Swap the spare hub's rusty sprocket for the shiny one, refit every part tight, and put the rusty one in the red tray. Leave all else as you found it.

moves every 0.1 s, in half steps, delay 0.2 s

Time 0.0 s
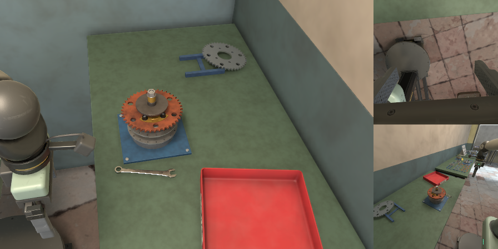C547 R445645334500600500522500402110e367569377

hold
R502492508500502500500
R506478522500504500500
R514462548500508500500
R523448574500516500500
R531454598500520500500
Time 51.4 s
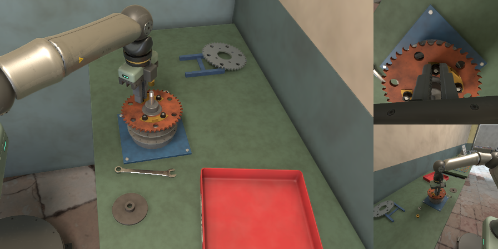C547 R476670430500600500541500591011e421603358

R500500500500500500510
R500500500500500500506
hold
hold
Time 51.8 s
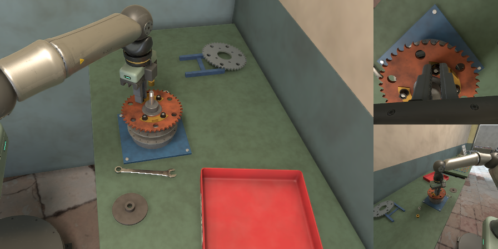C547 R476669430500600500539500592021e421603358

R500498500500502500500
R500490500500516500500
R500484500500536500500
R500490500500566500500
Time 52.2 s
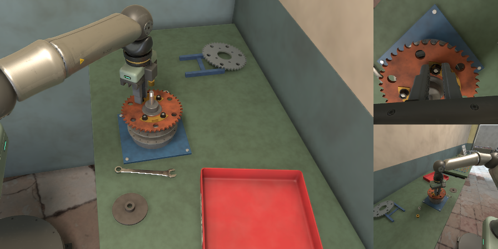C547 R476669430500600500541500591017e420602359

R500496500500594500500e480470522
R500500500500606500500
R500500500500608500500
R500500500500608500500e476470530
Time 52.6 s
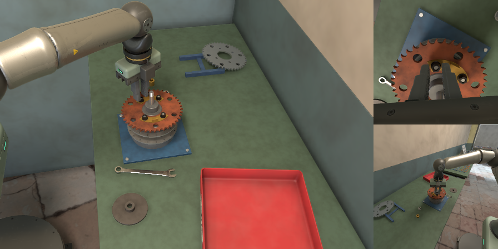C547 R476667430500600500584500555017e416595363

R500500500500608500500
R500500500500608500500
R500498500500608500500e480476530
R500500500500608500500
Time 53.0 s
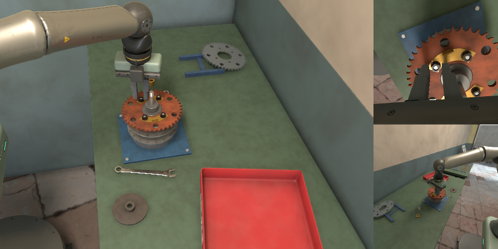C547 R476667430500600500597500476017e410589371

R500500500500608500500
R500498500500608500500
R500500498500610500500e484486526
R500500500500610500500
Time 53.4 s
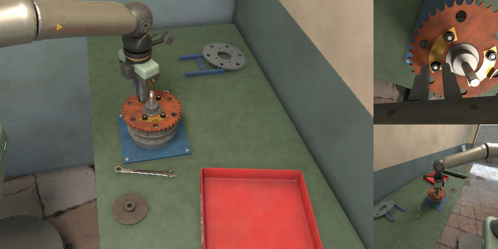C547 R476667430500600500548500413017e406584378

R500500502502608500500
R500500500500608500500
R500500500500608500500e488492522
R500500500500608500500
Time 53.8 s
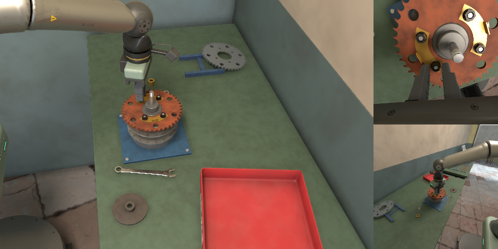C547 R476667430500600500468500405017e403582384

R500500498500608500500
R500500500500608500500
R500500502500608500500e490494516
R500500500500608500500
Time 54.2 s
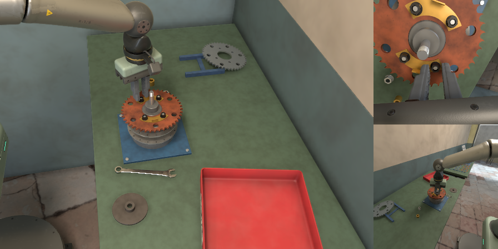C547 R476667430500600500409500459017e401580389

R500500500500608500500
R498500500500608500500
R500502500500604500500
R500508500500580500500
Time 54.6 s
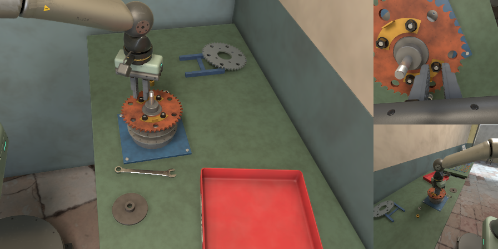C547 R476667430500600500408500539017e399579393

R500514500500550500500e502502504
R500512500498524500500e504502498
hold
hold
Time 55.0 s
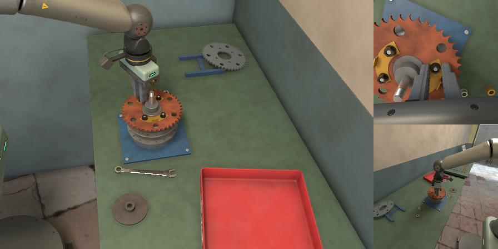C547 R476669430500600500440500580017e399579394

R500500498500498500483
hold
R500500500
hold
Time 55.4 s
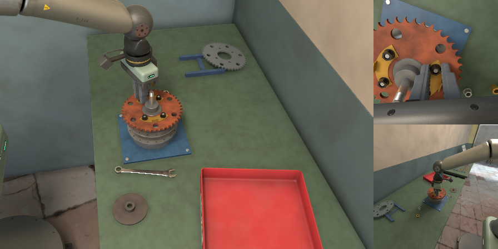C547 R476670430500600500440500580011e399579394

R500500500500498500500
R500500500500482500500
R500500500500460500500
R500500500502432500500
R500500500502406500500
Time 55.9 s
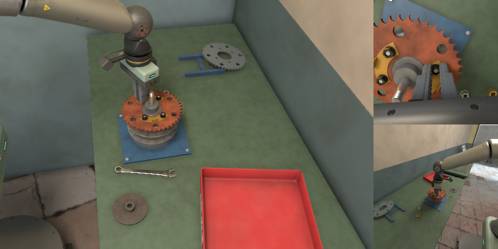C547 R476670430500600500429500570011e399579394

R500500500500394500500
R500500500500392500500e510506476
R500500500500392500500
R500500500500392500500
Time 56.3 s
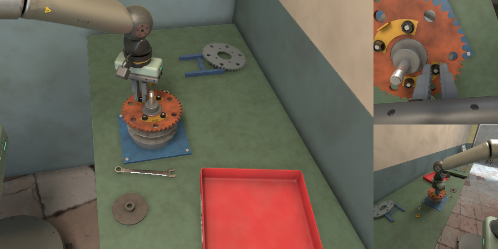C547 R476669430500600500400500502011e401580390

R500500500500392500500
R500500500500394500500e512508474
R498500500500394500500
R498500500500392500500
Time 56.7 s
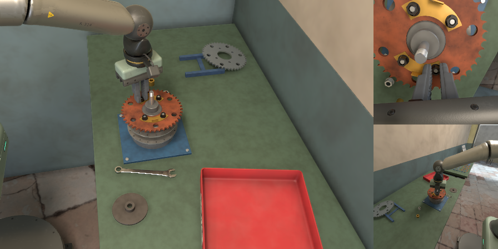C547 R476669430500600500430500429011e403581385

R498500500500392500500
R498500500500392500500e518514470
R498500500500392500500
R498500500500392500500
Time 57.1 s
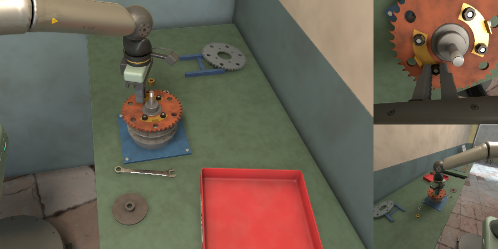C547 R476669430501600500504500400011e406584379

R498500500498392500500
R498500498498392500500e522522468
R498500498500392500500
R498500498500394502500
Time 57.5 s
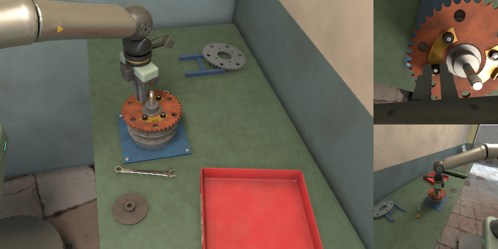C547 R476669430501600500576500435011e409587373

R498500498498392500500e526528468
R500500498498392500500
R500500498500394502500
R500500498500394500500
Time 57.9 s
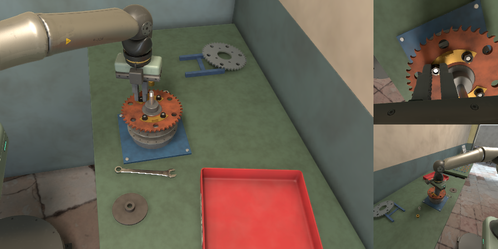C547 R476669430501600500599499511011e414593366

R500500498500392500500e526536472
R500500498500396500500
R500500498500420500500
R500500498500448500500e514522488
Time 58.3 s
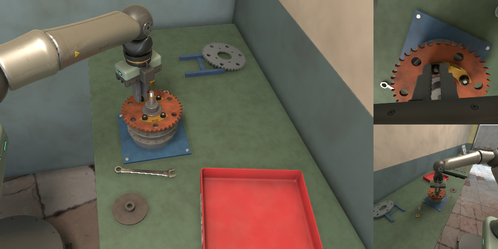C547 R476669430500600500561500579011e419600360

R500500498500474500500
hold
R500500500500498500500
hold
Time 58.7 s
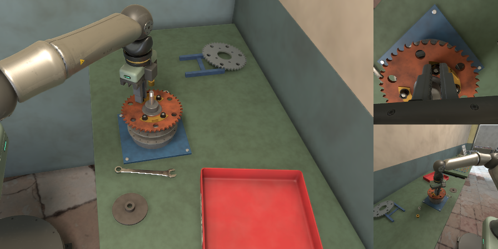C547 R476669430500600500540500592011e421603358

hold
R500500498500502500510
R500500498500502500506
hold
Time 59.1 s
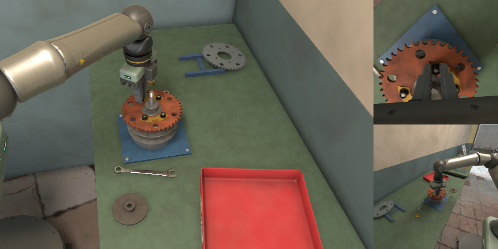C547 R476669430500600500539500592017e421603358

R500500502
R500498502500502500500
R500490500500516500500
R500484500500536500500
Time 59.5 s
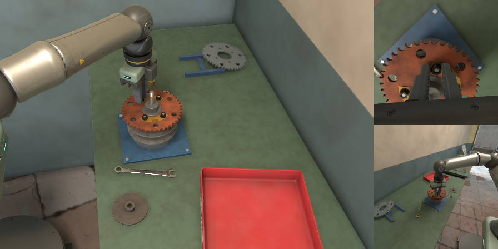C547 R476669430500600500540500592017e421603358

R500488500500566500500
R500498500500594500500e480468522
R500500500500606500500
R500500500500608500500
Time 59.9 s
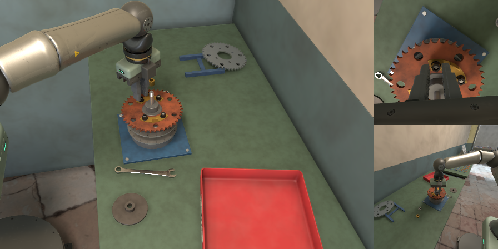C547 R476667430500600500578500563017e417598361

R498500502500608500500e476470530
R500500500500608500500
R500500500500608502500
R500498500500608500500e480476530
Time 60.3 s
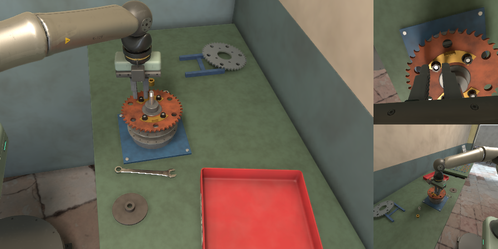C547 R476667430500600500599500486017e412591368

R500500500500610500500
R500500500500610500500
R500500500500608500500
R500500498500608500500e484486526
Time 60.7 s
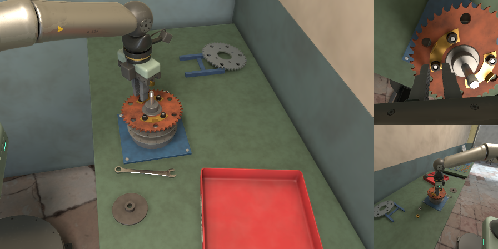C547 R476667430500600500556500417017e407585375

R500500500500608500500
R500500502500608500500
R500500500500608500500
R500500498500608500500e488492520
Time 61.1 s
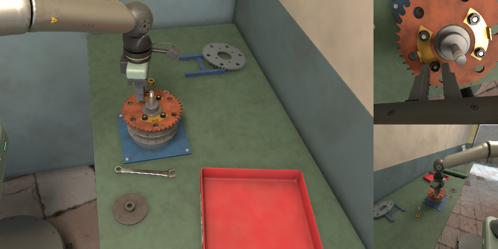C547 R476667430500600500478500402017e404582382

R500500500500608500500
R500500500500608500500
R500500502500608500500
R500500500500608500500
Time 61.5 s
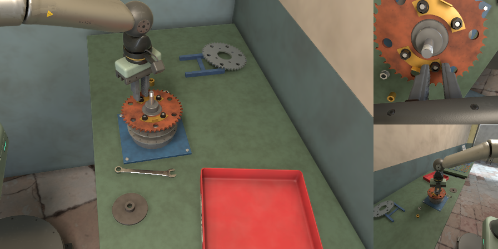C547 R476667430500600500413500450017e401580387

R500500500500608500500e492494516
R500500500500608500500
R500500498500608500500
R500500500500604500500
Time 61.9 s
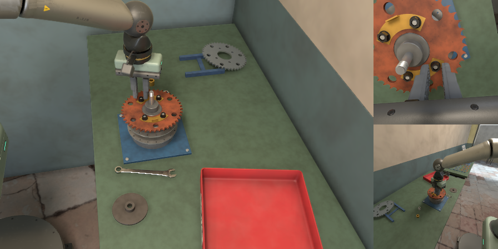C547 R476667430500600500404500529017e399579391

R500508500500580500500
R500516500500550500500
R500512500498524500500
hold
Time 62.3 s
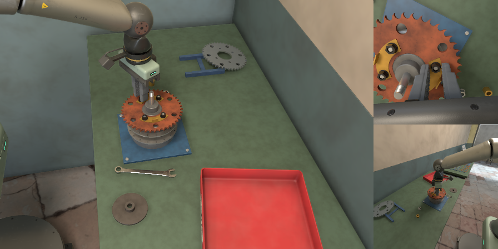C547 R476669430500600501438499578017e398579395

hold
R500500498500500500483
hold
R500500500
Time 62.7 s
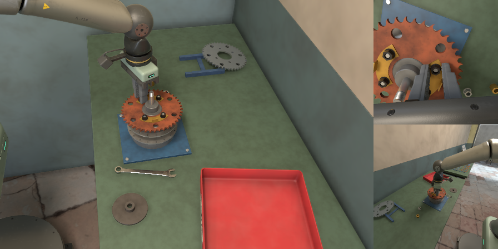C547 R476669430500600500441500580011e399579395

Re502502492
R500500500500496500500
R500500500500480500500
R500500500500460500500
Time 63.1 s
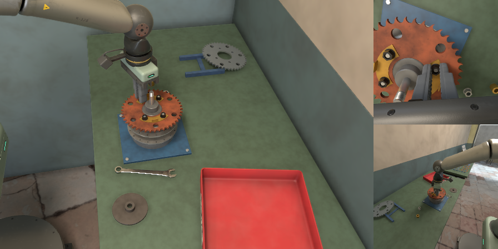C547 R476669430500600500440500580011e399579394

R500500500500432500500
R500500500500406500500
R500500500500396500500
R500500500500392500500e510504476
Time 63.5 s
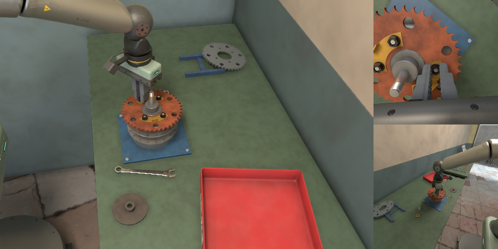C547 R476669430500600500409500542011e400580392

R500500500500392500500
R500500500500392500500
R500500500500392500500
R500500500500392500500e512508474
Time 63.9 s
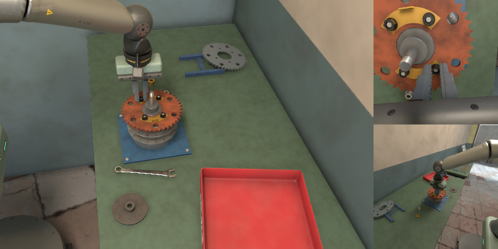C547 R476669430500600500407500462011e402580388

R500500500500392502500
R498500500500394502500
R498500500500394500500
R498500500500392500500e516514470
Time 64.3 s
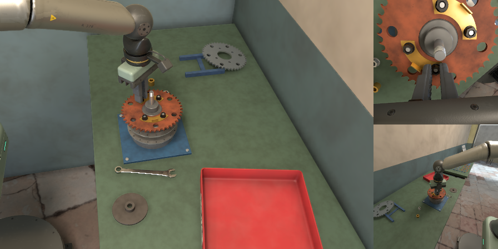C547 R476669430500600500464500407011e404582382

R498500500500392500500
R498500500500392500500
R498500500500392500500e520518468
R498500500500392502500
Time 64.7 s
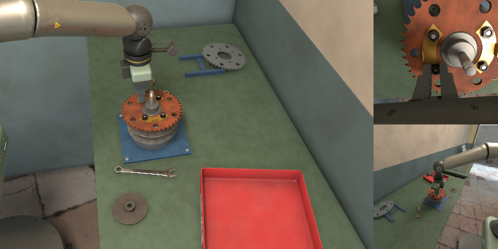C547 R476669430501600500544500410011e407585376

R498500498500392502500
R498500498500392500500e522526466
R500500498500394500500
R500500498500394500500
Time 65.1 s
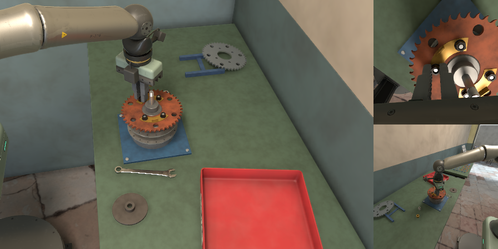C547 R476669430500600500596500471011e412590369

R500500498500392500500e526532468
R500500498500392500500
R500500498500392500500e526538472
R500500500498398500500
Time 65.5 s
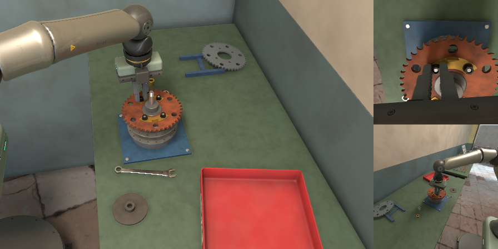C547 R476669430500600500587500550011e417597362

R500500498500420500500
R500500500500446500500
R500500498500474500500
R500500500500492500500
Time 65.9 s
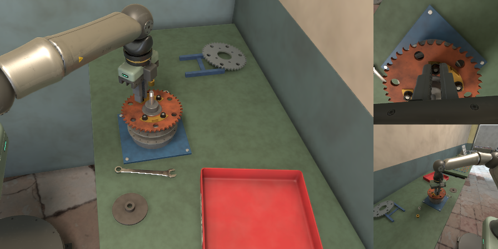C547 R476669430500600500543500590011e421603359

hold
hold
R500500498500502500510
R500500498500502500506
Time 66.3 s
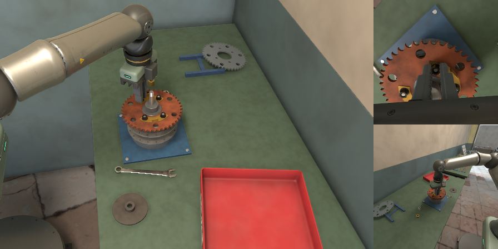C547 R476669430500600500539500592011e421603358

R500500500
hold
R500496502500508500500e502500500
R500486500500524500500e496492504
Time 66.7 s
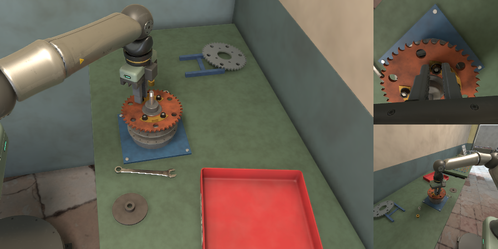C547 R476669430500600500540500592017e421603358

R500486500500550500500e486480510
R500492500500582500500e478470520
R500498500500602500500e476464524
R498500500500608500500
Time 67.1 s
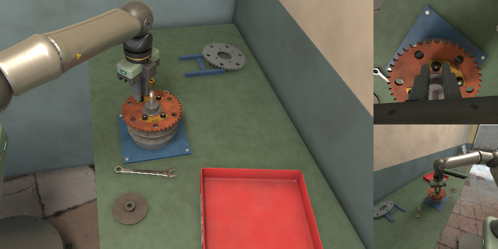C547 R476667430500600500571500570017e418599361

R498500500500608500500
R500500500500608500500e476470530
R502500500500608500500
R500500500500608500500
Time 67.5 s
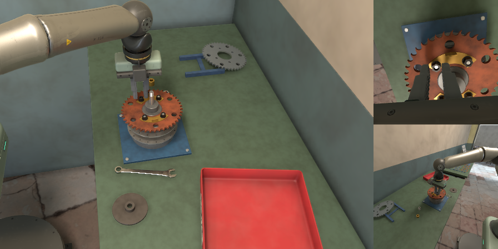C547 R476667430500600500600500496017e413591367

R498498500500608500500e478478532
R500500500500608500500
R502500500500608500500
R500500502500608500500e484482528
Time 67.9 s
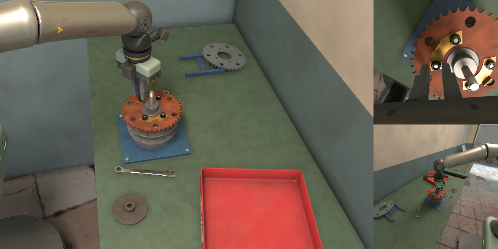C547 R476667430500600500565500424017e408586374

R500500500500608500500
R500500498500608500500
R498500500500608500500
R500500500500608500500e488492522
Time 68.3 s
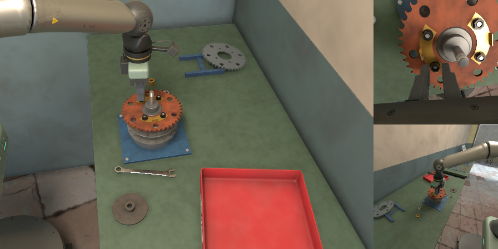C547 R476667430500600500488500401017e404582381

R500500500500608500500
R500500500500608500500
R500500502500608500500
R500500500500610500500e490494518
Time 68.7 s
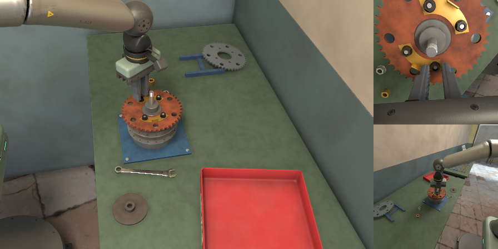C547 R476667430500600500419500441017e402581386

R500500500500610498500
R500500500500608500500
R500500500500608500500
R500500498500608500500
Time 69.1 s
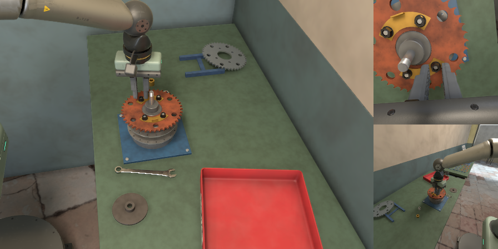C547 R476667430500600500402500520017e400579391

R500504500500592500500e496498510
R500512500500564500500
R500516500500536500500
R500508502500514500500
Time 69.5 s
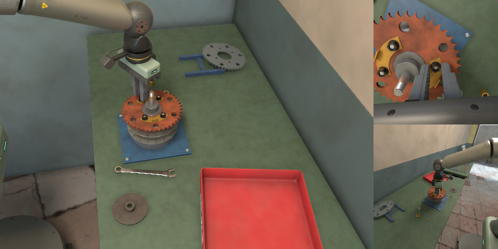C547 R476668430500600500436500576017e399579394

hold
hold
R500500500500500498483
hold
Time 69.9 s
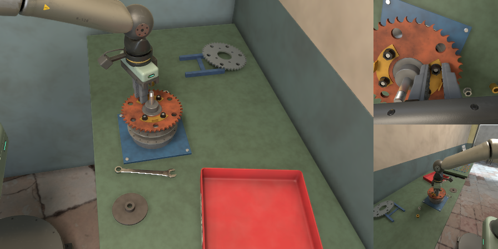C547 R476669430500600500441500580017e399579394

hold
hold
R500500500500490500500
R500500500500472500500
R500500500500448500500
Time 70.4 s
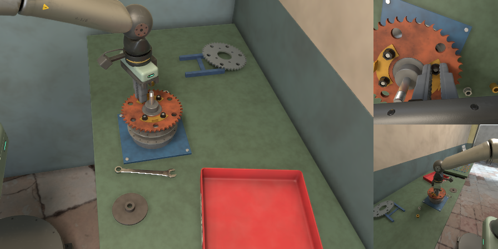C547 R476669430500600500440500580011e399579394

R500500500500418500500
R500500500500400500500e510504480
R500500500500396500500
R500500500500396500500
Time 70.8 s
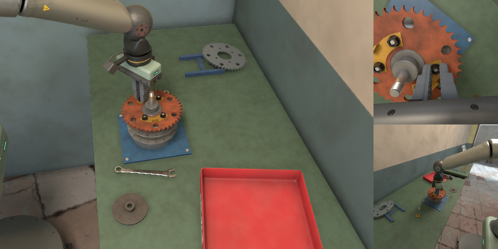C547 R476669430500600500410500543011e400579391

R500500500498394500500
R500500500500394500500e512508476
R500500500500396500500
R500500500500396500500
